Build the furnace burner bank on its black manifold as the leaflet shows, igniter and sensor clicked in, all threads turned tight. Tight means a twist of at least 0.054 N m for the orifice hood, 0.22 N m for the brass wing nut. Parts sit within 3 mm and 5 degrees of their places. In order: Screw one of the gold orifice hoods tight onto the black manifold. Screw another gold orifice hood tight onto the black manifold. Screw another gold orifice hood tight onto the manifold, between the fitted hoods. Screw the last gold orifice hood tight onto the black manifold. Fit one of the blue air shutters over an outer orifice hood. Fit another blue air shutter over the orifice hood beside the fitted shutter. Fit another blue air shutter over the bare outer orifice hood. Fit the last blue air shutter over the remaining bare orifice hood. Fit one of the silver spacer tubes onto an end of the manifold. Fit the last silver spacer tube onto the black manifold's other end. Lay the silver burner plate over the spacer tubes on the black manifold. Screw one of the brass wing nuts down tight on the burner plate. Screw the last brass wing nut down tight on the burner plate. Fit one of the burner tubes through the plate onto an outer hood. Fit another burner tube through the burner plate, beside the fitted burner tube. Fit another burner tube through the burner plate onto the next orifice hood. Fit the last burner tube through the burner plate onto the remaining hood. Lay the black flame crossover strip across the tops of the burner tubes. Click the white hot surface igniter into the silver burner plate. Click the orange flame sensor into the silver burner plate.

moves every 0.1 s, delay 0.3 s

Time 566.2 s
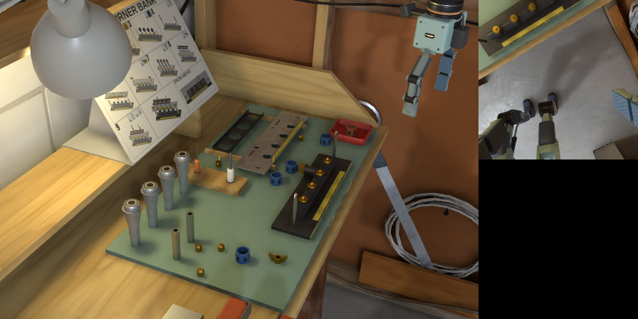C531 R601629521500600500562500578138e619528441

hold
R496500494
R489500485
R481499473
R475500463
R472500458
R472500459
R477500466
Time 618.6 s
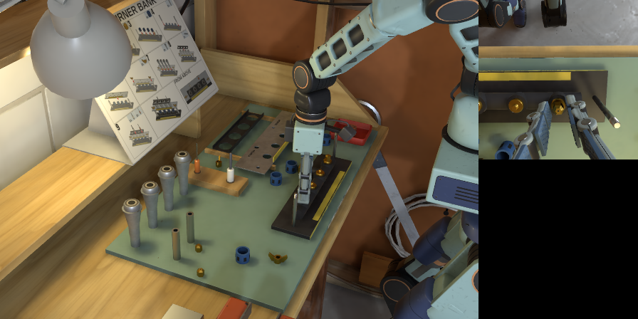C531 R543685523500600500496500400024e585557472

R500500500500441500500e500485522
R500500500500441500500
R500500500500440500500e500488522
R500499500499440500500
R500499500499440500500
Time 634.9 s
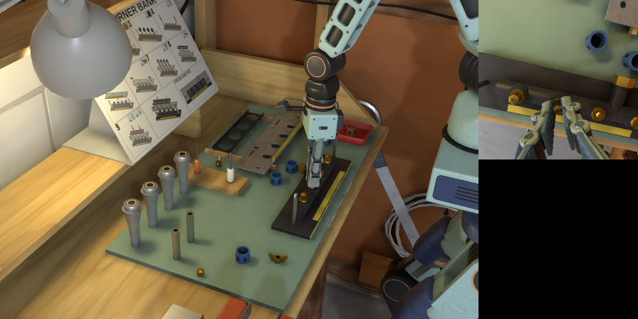C531 R550685537500600500503500600012e585538514

R500503500501557500500
R500503500500558500500
R500503500500558500500
R500503500500557499500e493513475
R500503500500557499500
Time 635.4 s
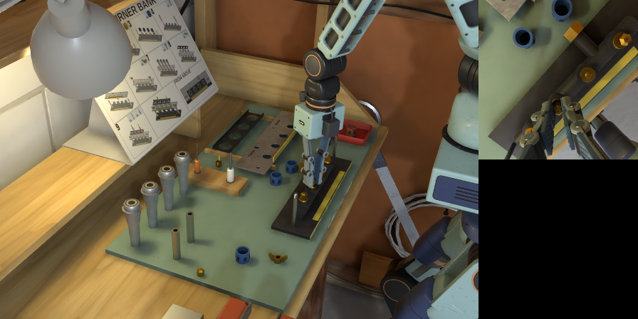C531 R550685537499600500589501546012e583541503

R500503500501557500500
R500503500501557500500e494516475
R500502500500557500500
R500502500500558500500
R500502500500557500500e495519478
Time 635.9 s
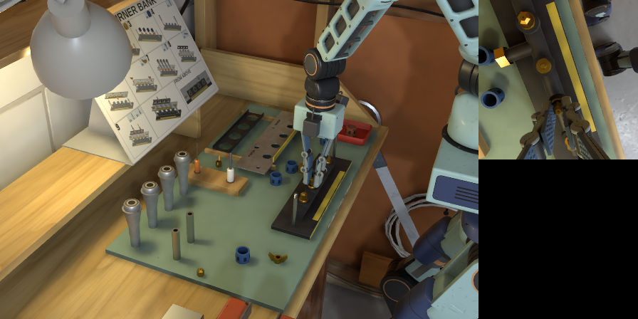C531 R550685537500600500583500444012e581547491

R500502500500558500500
R500502500500558499500
R500502500500557499500
R500502500501557500500e497519482
R500502500501553500500
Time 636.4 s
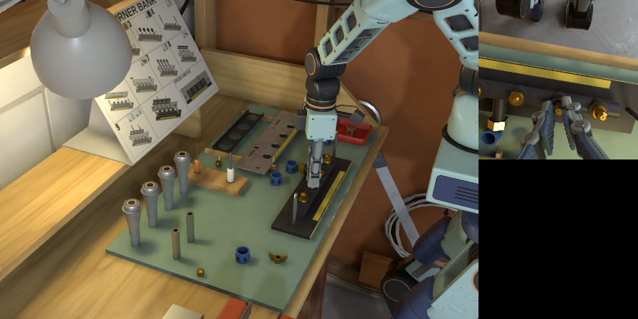C531 R550685537499600500491500400012e580555480

R500502500500534500500
R500502500500513500500
hold
hold
R500502500500500500511
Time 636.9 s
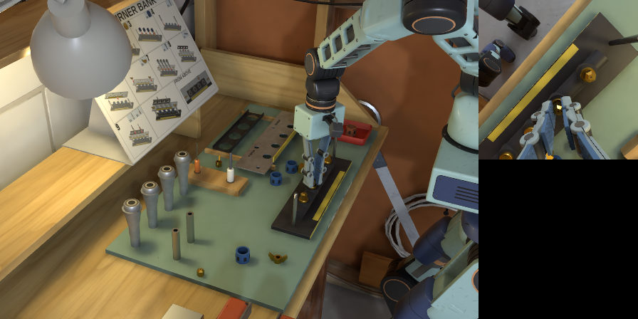C531 R549685537499600500416500446012e579562472

hold
hold
hold
R500500500500496500500
R500500500500475500500
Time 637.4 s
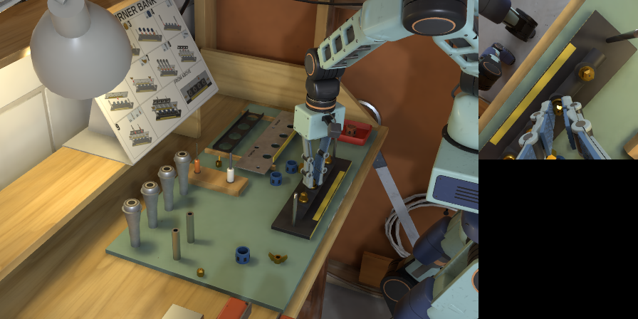C531 R549685537499600500414500448018e579563472

R500500500500453500500e501489510
R500500500500443500500
R500500501500440500500
R500499500500441500500e503485517
R500499500500441500500
